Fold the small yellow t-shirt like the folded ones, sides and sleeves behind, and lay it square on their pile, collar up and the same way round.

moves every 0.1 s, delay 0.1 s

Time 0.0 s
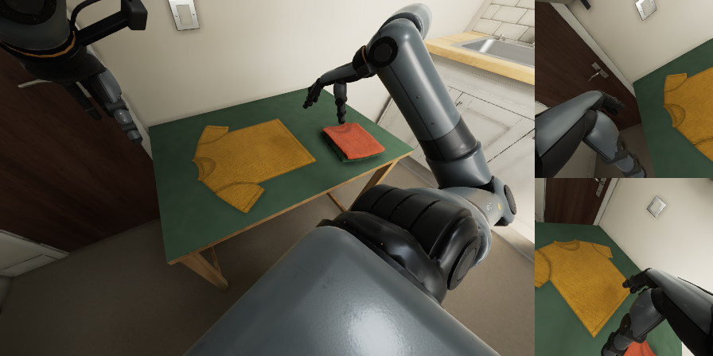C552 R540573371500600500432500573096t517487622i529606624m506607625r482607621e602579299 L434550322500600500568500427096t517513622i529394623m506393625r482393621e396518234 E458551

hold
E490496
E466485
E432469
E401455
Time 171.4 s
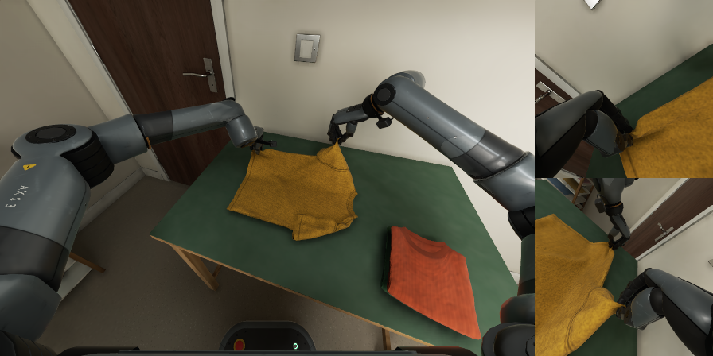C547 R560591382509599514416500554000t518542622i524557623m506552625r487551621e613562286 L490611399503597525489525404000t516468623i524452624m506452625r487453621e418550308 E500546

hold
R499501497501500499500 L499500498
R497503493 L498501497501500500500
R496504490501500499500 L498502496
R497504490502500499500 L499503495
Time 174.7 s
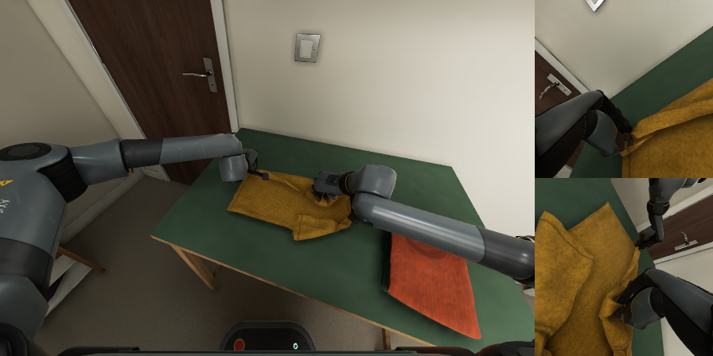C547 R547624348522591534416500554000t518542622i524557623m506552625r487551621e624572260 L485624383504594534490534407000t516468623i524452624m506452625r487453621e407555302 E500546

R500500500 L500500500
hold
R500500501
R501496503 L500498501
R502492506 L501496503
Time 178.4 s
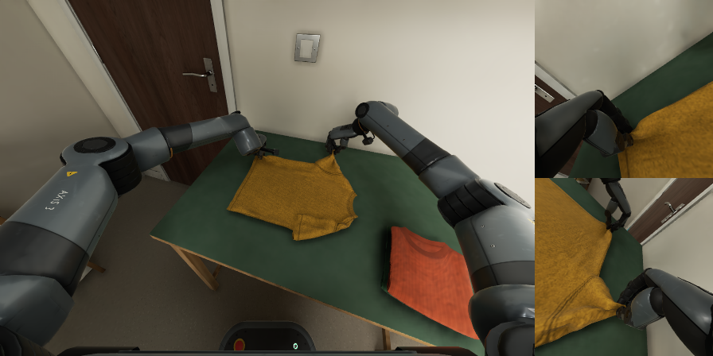C547 R568618403508599513415500553000t518542622i524557623m506552625r487551621e597571299 L493623406503597526489526404000t516468623i524452624m506452625r487453621e427557311 E500546

hold
R500499499499500500500 L500499500
hold
hold
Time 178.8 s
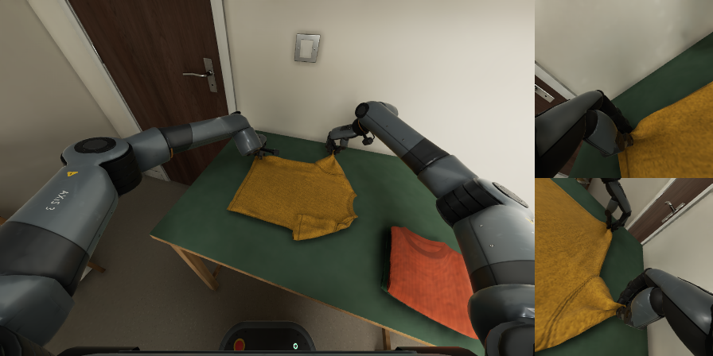C547 R568619403508599512415500553000t518542622i524557623m506552625r487551621e596571299 L493623406503597526489526404000t516468623i524452624m506452625r487453621e427557311 E500546

hold
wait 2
R498498497501500499500
R497497493e511497491
R496496489501500499500
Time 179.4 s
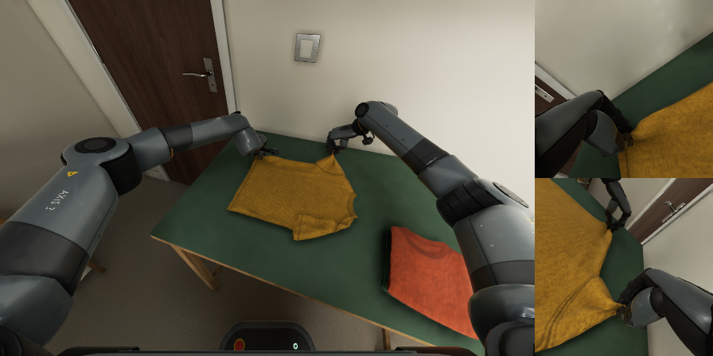C547 R568618403508599513415500553000t518542622i524557623m506552625r487551621e597571298 L493623406503597526489526404000t516468623i524452624m506452625r487453621e427557311 E500546

R496496487501500500500
R495497487501500500500 L499500500
R494496487501500499500
R494497486502500499500 L499499500
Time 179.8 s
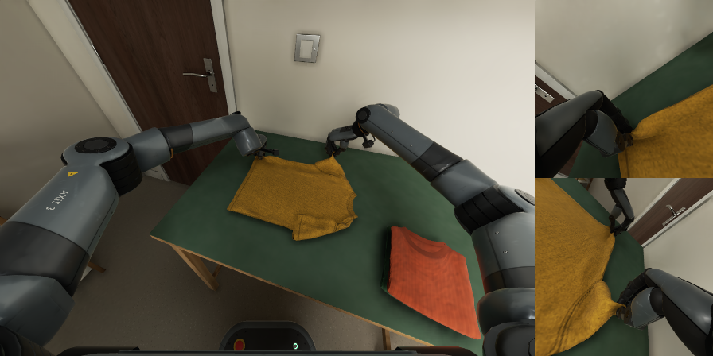C547 R566617397509599514415500553000t518542622i524557623m506552625r487551621e604571293 L492623406503597526489526404000t516468623i524452624m506452625r487453621e427557311 E500546

R494497485502500499500
R494498484501500499500
R494498484501500499500 L500499499
R493499484502500499500
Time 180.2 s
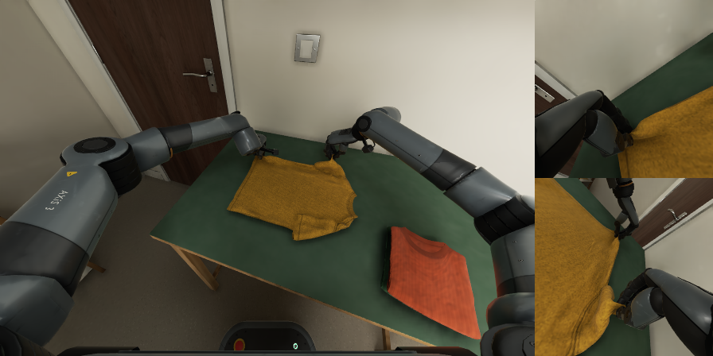C547 R564616391511598517415500553000t518542622i524557623m506552625r487551621e608571289 L492623406503597526489526404000t516468623i524452624m506452625r487453621e427557311 E500546

R493500483502500499500 L500499499
R493500482502500499500 L500499497501501500500
R493500482502500499500 L499499497
R493501481502500498500 L498500497501500500500
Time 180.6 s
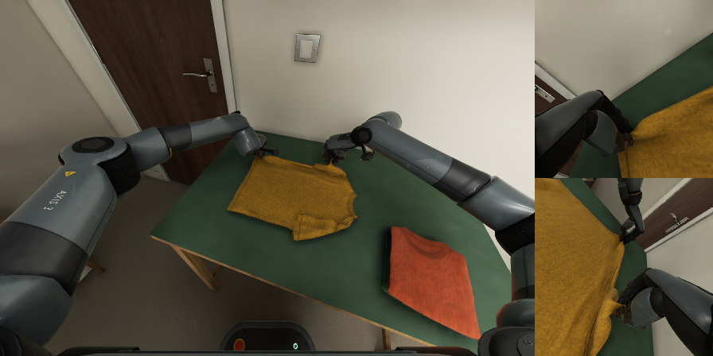C547 R560615383513597520415500553000t518542622i524557623m506552625r487551621e614570281 L492623405503596526489527404000t516468623i524452624m506452625r487453621e426557310 E500546

R493501482502500498500 L498499496
R493501482502500499500 L499499495501500500500
R492501482502500499500 L499499496502500499500
R493501483502500499500 L498500495
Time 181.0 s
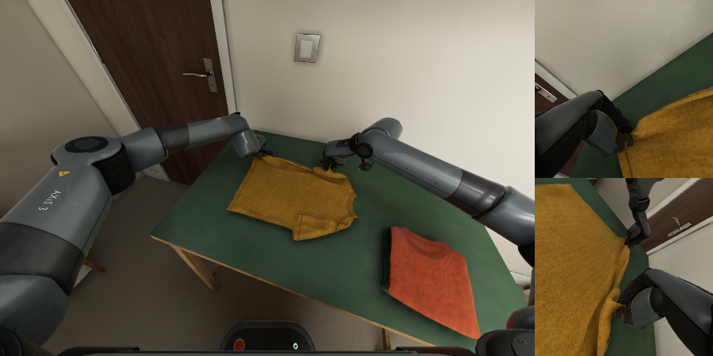C547 R558616375515596523416500554000t518542622i524557623m506552625r487551621e618570275 L492622404503596528489528405000t516468623i524452624m506452625r487453621e424556310 E500546

R493501483502500499500 L498500495501500500500
R494502484502500498500 L498500494501500500500
R494503484502500498500 L498500493502500500500
R494505485502500499500 L497500492
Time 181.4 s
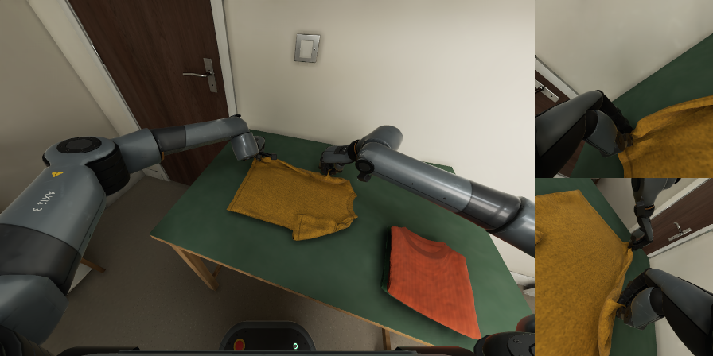C547 R555616368517595527416500554000t518542622i524557623m506552625r487551621e620569271 L491622402504595530489530405000t516468623i524452624m506452625r487453621e421556309 E500546

R494505485502500499500 L497501492501500500500
R495505486502500498500 L497501492501500500500
R495505487 L497501492502500500500
R495505487502500499500 L497500491
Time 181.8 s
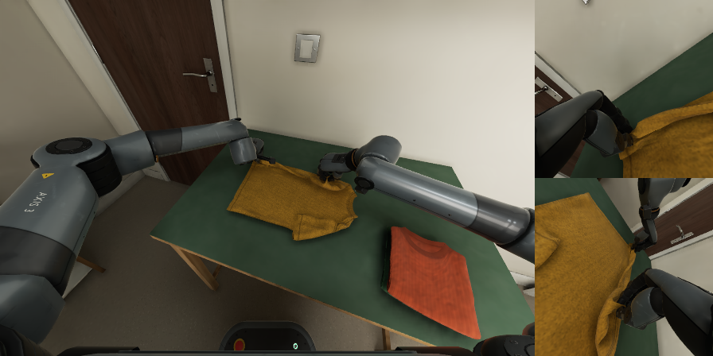C547 R553618362519594530416500554000t518542622i524557623m506552625r487551621e622569267 L490623398503595532489532406000t516468623i524452624m506452625r487453621e418556307 E500546

R495504487502500499500 L498501491501500500500
R495504488502500499500 L498500492501500500500
R495504489 L497501493501500500500
R496504489501500499500 L497501493501500500500
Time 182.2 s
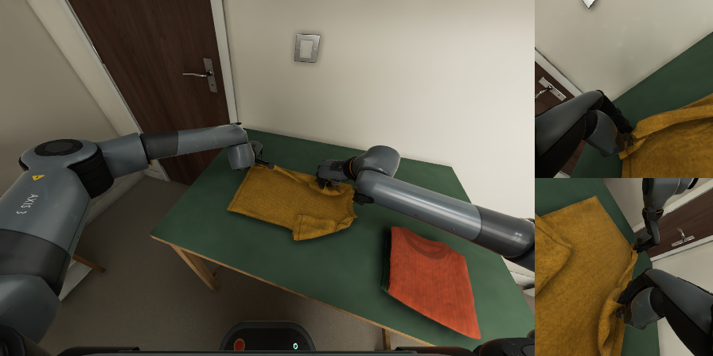C547 R551620357520593532416500554000t518542622i524557623m506552625r487551621e623570265 L489623395504594534489534407000t516468623i524452624m506452625r487453621e416556307 E500546

R497503490 L497501493
R497504490501500499500 L498501493501500500500
R496503491501500499500e501499497 L498501493
R497503492501500499500 L498501493
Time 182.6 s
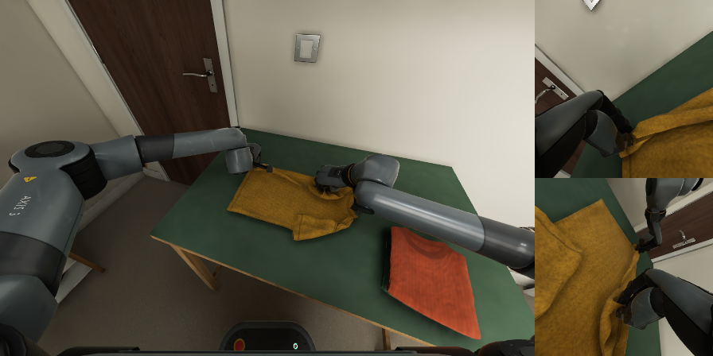C547 R549622352521592534416500554000t518542622i524557623m506552625r487551621e624570262 L488624392504593536489536407000t516468623i524452624m506452625r487453621e413556305 E500546

R497503493 L497501494501500500500
R497503493501500499500 L498502494
R497502493 L498501494
R498502494 L499501495
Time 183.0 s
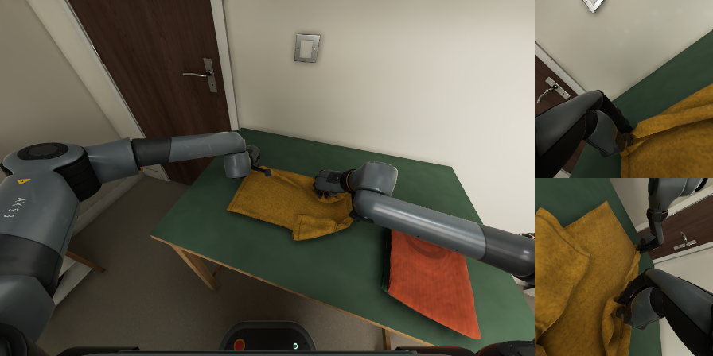C547 R548623349522591535416500554000t518542622i524557623m506552625r487551621e624571261 L487624389504593536489537408000t516468623i524452624m506452625r487453621e411556304 E500546

R499502495501500500500 L498501496501500499500
R499501497 L499501497
L500500499500500500500
hold
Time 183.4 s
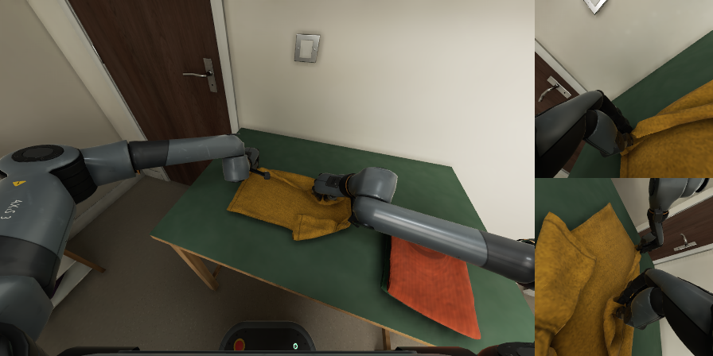C547 R547624347523591536416500554000t518542622i524557623m506552625r487551621e624571259 L486625388505593537489538408000t516468623i524452624m506452625r487453621e410556303 E500546

L500500500
hold
Lt504471489i499516492m500509495r500499500
R500500499t501513494i500496499m500498498r499506500 L499500498t503481494i499507497m500500498r499493501
R500501498t500493500i501508501m500510500r499513500 L499500496499500500500t501500499i501486502m500487500r498481502
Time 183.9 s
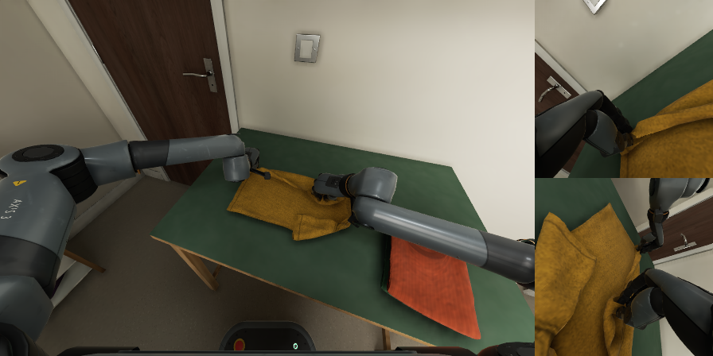C547 R547624347523591536416500554000t518542622i524557623m506552625r487551621e624571259 L486625388504593537489537408000t516468623i524452624m506452625r487453621e410556304 E500546

R499501497t499478501i501516501m500523501r498524501 L498500495498500500500t501513500i502478501m500479500r498480500
R499500496t499475501i502517501m500521500r498518500 L498499494497499500500t501517501i502478501m500476501r498481499
R499500496t499481501i501511501m500513499 L498499493497499500500t500514500i501485499m500485499
R499500497t500493500i500503500m500504499 L498499493497500501500t500505500i501492499m500493499r499493499
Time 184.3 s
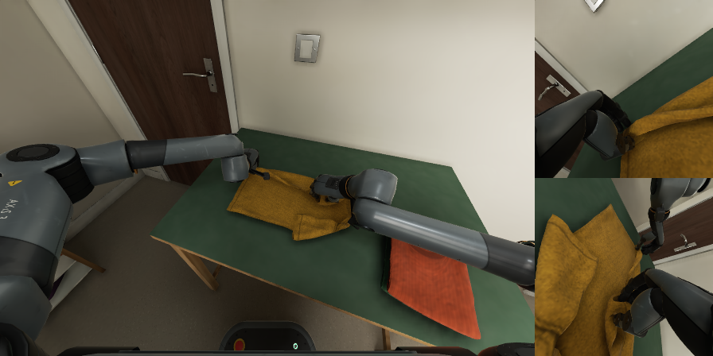C547 R547624346522591536415500553029t517526623i526571624m506571625r485572622e625571259 L486625385504594535490535407027t517476624i525433625m506432625r486432622e409556303 E500546

R499499496 L497500493497500501500r500497500
R499499496i500499500 L497500492497500500500
R499498496 L497499491497500500500
R498497496 L497498491497500500500
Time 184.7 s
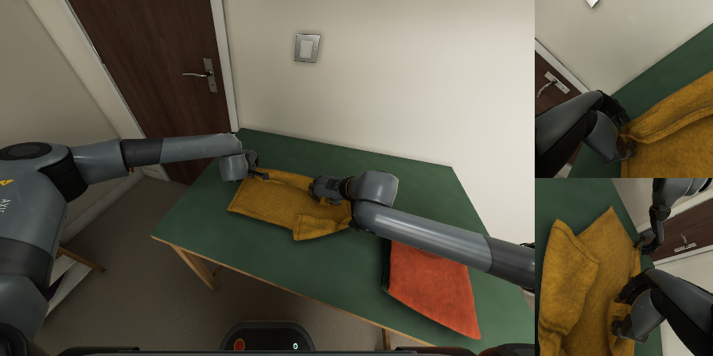C547 R547624344522591536416500554039t517519623i526574624m506574624r485574621e625571258 L484625382503595530490531405039t517481624i526425624m506425624r485425621e407554302 E500546

R498496497 L497498492497500501500
R499495498 L497497491497500501500
R499493498 L497496491497500500500
R499492498 L497495492497500500500
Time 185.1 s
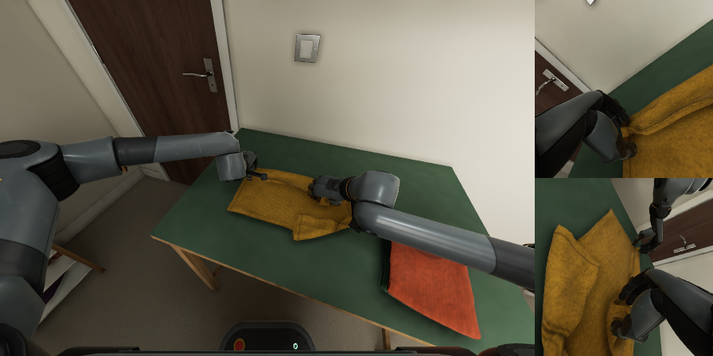C547 R546622343523591536416500554039t517519623i526574624m506574624r485574621e625570257 L483624378503596526490526404039t517481624i526425624m506425624r485425621e405552301 E500546

R499492499499500500500 L497495494
R499493500 L498495494498500500500
R499493500499500501500 L498495494498500500500
R499492500499500501500 L498494495
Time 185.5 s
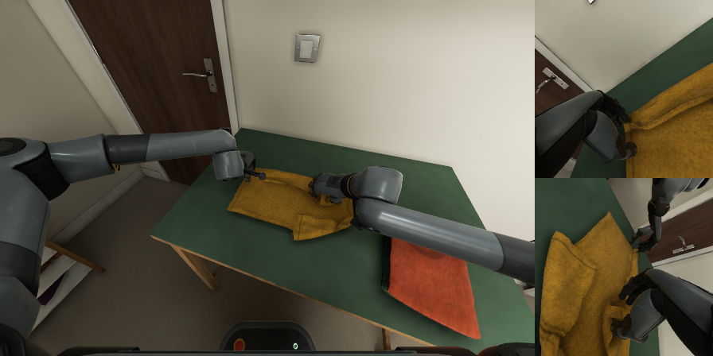C547 R546619342523591535416500554039t517519623i526574624m506574624r485574621e625568258 L482622375503597523490523403039t517481624i526425624m506425624r485425621e404550300 E500546

R499493499 L499494495499500500500
R500493500499500500500 L499494495498500500500
R500493500499500501500 L498494496498500501500
R499493500499500501500 L498493496498500501500
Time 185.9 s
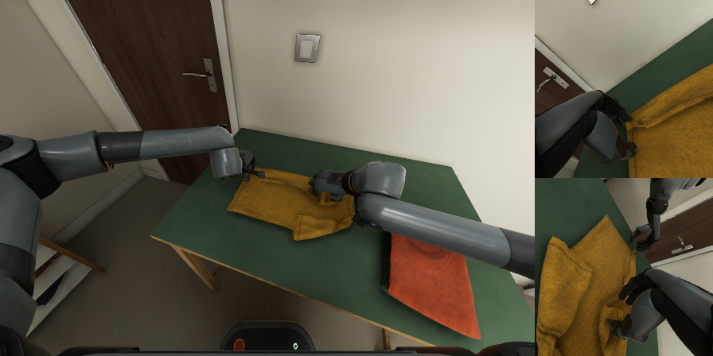C547 R545616342522592534416500554039t517519623i526574624m506574624r485574621e626566258 L482619373503598521490521403039t517481624i526425624m506425624r485425621e402549299 E500546

R499493500 L499493497
R499493500499500500500 L499494497499500500500
R499494500 L499495498
R500495500499500501500 L499495499499500500500
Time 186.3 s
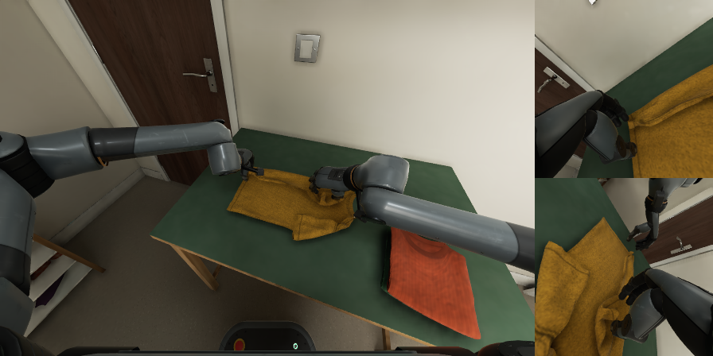C547 R545613342521592532416500554039t517519623i526574624m506574624r485574621e626564259 L481616371502598519489519402039t517481624i526425624m506425624r485425621e401546298 E500546

R500495500 L500495499
R500495500 L500495499499500500500
hold
hold
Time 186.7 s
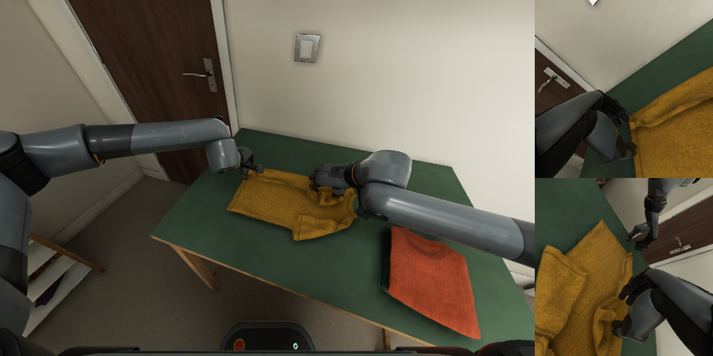C547 R545611342520593532415500553039t517519623i526574624m506574624r485574621e626562259 L481614370502598518489518402039t517481624i526425624m506425624r485425621e401546297 E500546

hold
R500500501
R500500503 L500500499 B498500500
R500500505 B495500500
R500500507 B492500500
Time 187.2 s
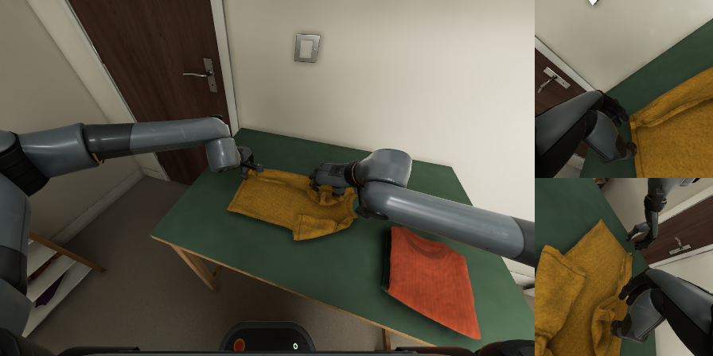C547 R545611343520593532416500554039t517519623i526574624m506574624r485574621e626563259 L481614370502598517489517402039t517481624i526425624m506425624r485425621e401546297 E500546

R500499509 B490500500
R500499511 B488500500
R500500513 B487500500
R500500514 B486500500
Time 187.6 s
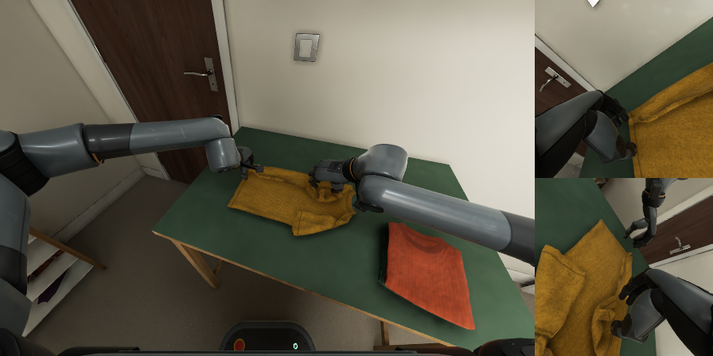C547 R545611347520593532416500554039t517519623i526574624m506574624r485574621e625565262 L481614370502598517489517402039t517481624i526425624m506425624r485425621e401546297 E500546

R500500514 B485500500
R500499515 B485500500
R500499514 B485500499
R499500514 B486500499
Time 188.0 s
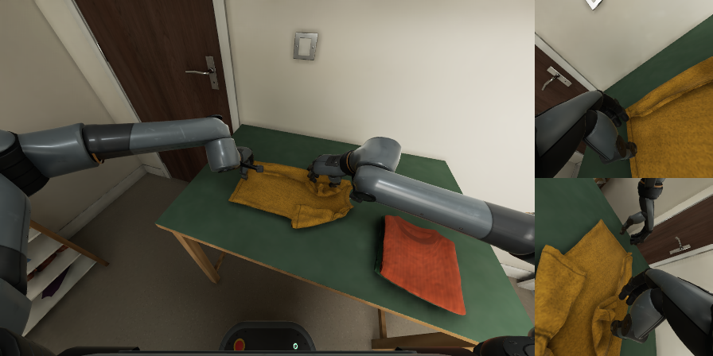C547 R545611354520593532416500554039t517519623i526574624m506574624r485574621e623567267 L481614370502598517489517402039t517481624i526425624m506425624r485425621e401546297 E500546

R500500513 B487500500
R500499511 B488500500
R500500509 B490500500
R500500506 B493500500
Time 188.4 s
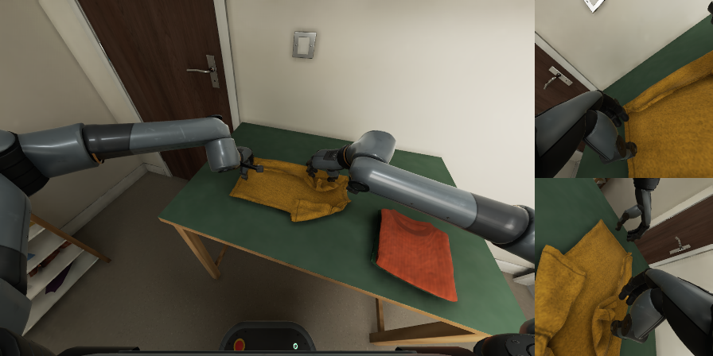C547 R545611359520593532416500554039t517519623i526574624m506574624r485574621e621569270 L481614370502598517489517402039t517481624i526425624m506425624r485425621e401546297 E500546

R500500504 B496500500
R500501503
hold
R500500500
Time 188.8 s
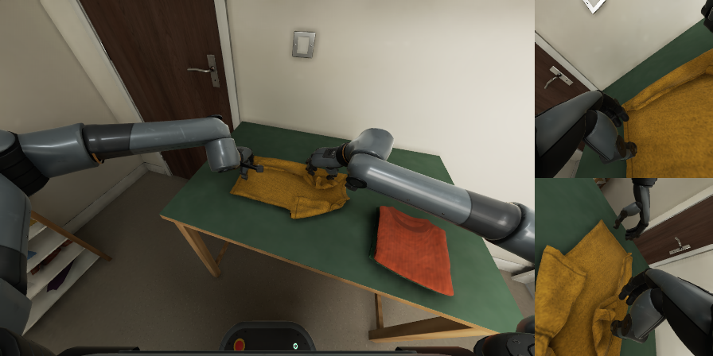C547 R545611361520593532416500554039t517519623i526574624m506574624r485574621e620570272 L481614370502598517489517402039t517481624i526425624m506425624r485425621e401546297 E500546

hold
hold
hold
hold
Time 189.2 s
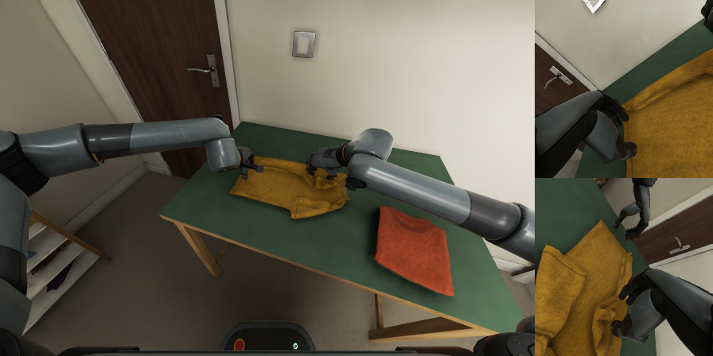C547 R545611361520593532416500554039t517519623i526574624m506574624r485574621e620570272 L481614370502598517489517402039t517481624i526425624m506425624r485425621e401546297 E500546

R502500504t500505500i500496500m500495500r500495500
R504500508499501501500
R506499511498501501500i500496500m500495500r500494500
R507499512498501501500t500503500i500496500m500495500r500495500
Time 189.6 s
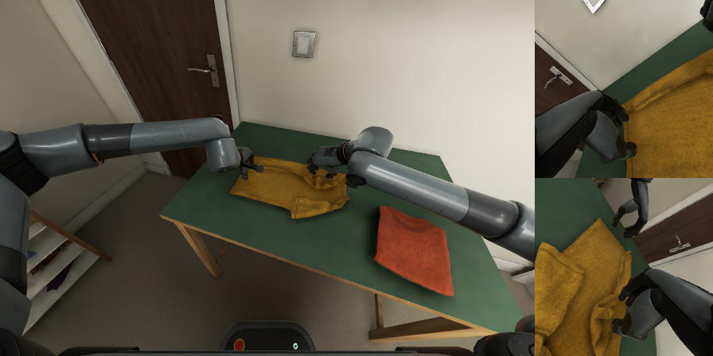C547 R546611363520593531416500554031t517523623i526571624m506570624r485570621e619570273 L481614370502598517489517402039t517481624i526425624m506425624r485425621e401546297 E500546

R507500513498501502500t500503500i500496500m500496500
R507501513498501502500t500503500i500496500m500497500
R508500514498501502500t500503500
R508501514498501502500t500501500i500499500
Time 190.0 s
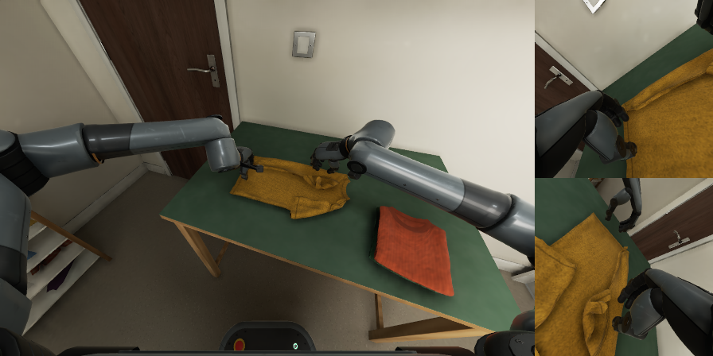C547 R549611369518594527417500555024t517526623i525566624m506566624r486566621e618570275 L481614370502598517489517402039t517481624i526425624m506425624r485425621e401546297 E500546

R508503515498501501500t500507498i500497499m500497499
R508506515498502501500t499500500i500501500m500499500
R508510514498502501500t500504500i500498500m500499500
R508514513498502502500t500498502i500501501m500501501
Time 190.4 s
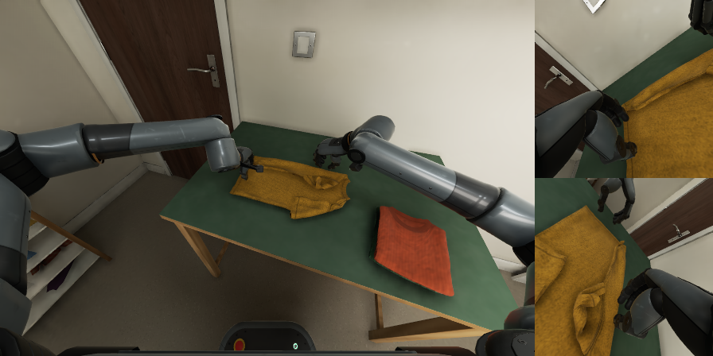C547 R552613375517596524418500557019t517529623i525565624m506564624r486566621e616571278 L481614370502598517489517402039t517481624i526425624m506425624r485425621e401546297 E500546

R506515510t500501500i500499500m500499500
R503515506499501501500t500499500i500501500m500501500
R502514502
R501514500
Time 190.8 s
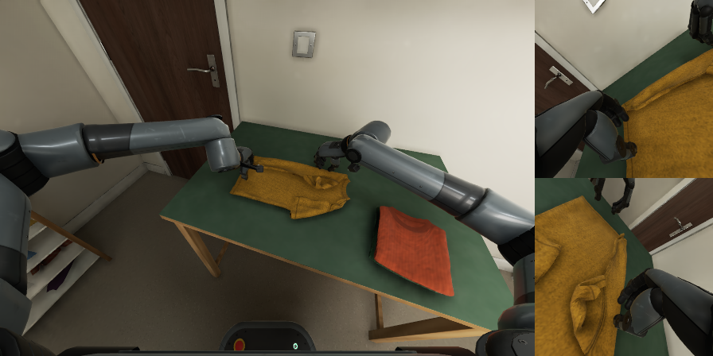C547 R554620379515597521419500559019t517529623i525565624m506565624r486566621e614574280 L481614370502598517489517402039t517481624i526425624m506425624r485425621e401546297 E500546

R500513500
R500512500
R500507500
hold
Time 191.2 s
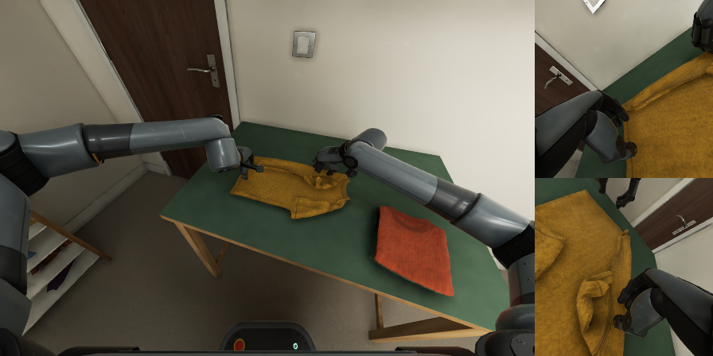C547 R555625379515597521419500559020t517529623i525565624m506565624r486566621e613576280 L481614370502598517489517402039t517481624i526425624m506425624r485425621e401546297 E500546

hold
R498499495
R496500491500501500500
R496500489
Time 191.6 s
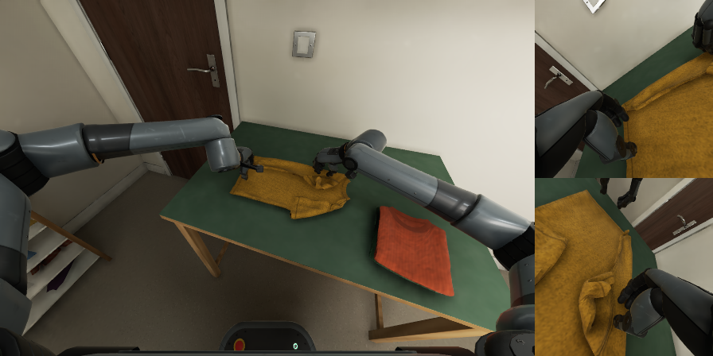C547 R554625378515597521419500559020t517529623i525565624m506565624r486566621e613576279 L481614370502598517489517402039t517481624i526425624m506425624r485425621e401546297 E500546

R495500488500501500500
R494499486500501500500
R493500485500501500500
R493500484500501500500
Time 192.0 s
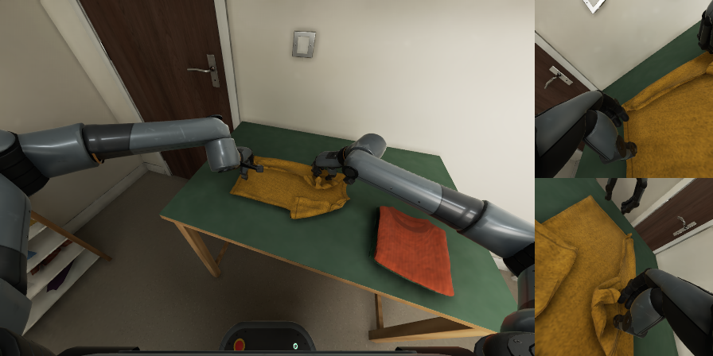C547 R552625372516597521420500560020t517529623i525565624m506565624r486566621e615576277 L481614370502598517489517402039t517481624i526425624m506425624r485425621e401546297 E500546

R493500484500502500500
R493500482499502500500
R492500482499501501500
R492500481498501501500
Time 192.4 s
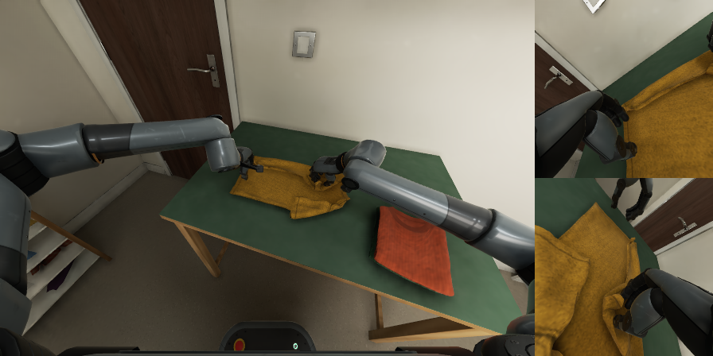C547 R548625364516597520422500562020t517529623i525565624m506565624r486566621e618577272 L481614370502598517489517402039t517481624i526425624m506425624r485425621e401546297 E500546

R491500481498502502500
R491500482498502502500
R491499483498502502500
R492497484497503502500
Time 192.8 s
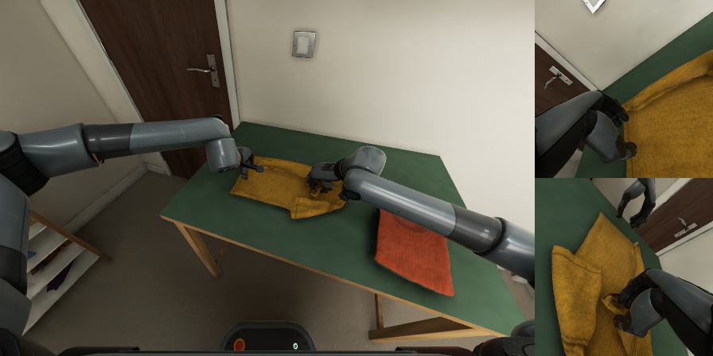C547 R544625356514598517424500564020t517529623i525565624m506565624r486566621e619577269 L481614370502598517489517402039t517481624i526425624m506425624r485425621e401546297 E500546

R492496485496504503500
R492494487496504503500
R492492489497505503500
R493490491497505503500e502495500
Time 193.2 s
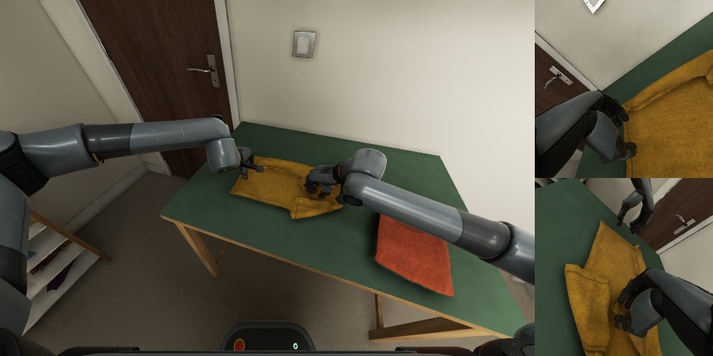C547 R541623350511599511427500569020t517529623i525565624m506565624r486566621e620577268 L481614370502598517489517402039t517481624i526425624m506425624r485425621e401546297 E500546

R494490492498505503500
R494490493498506502500
R495491494498506502500
R495491496498505502500
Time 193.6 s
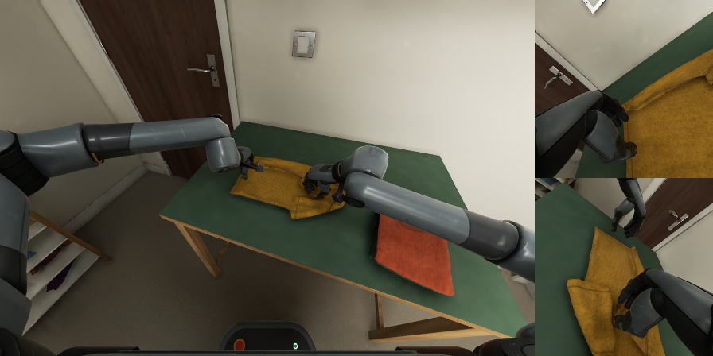C547 R539618347508599507433500575020t517529623i525565624m506565624r486566621e620575268 L481614370502598517489517402039t517481624i526425624m506425624r485425621e401545297 E500546

R496491497498504502500
R496491497499503501500
R497492498499503501500
hold
